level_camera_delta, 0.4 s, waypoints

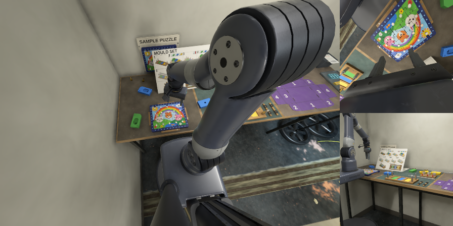R 30 551 364, 0 100 0, -95 1 30, 67. Base. Camera 732, 0 88 47, 100 0 0

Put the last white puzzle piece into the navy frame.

R501490500500500500534 B500500500
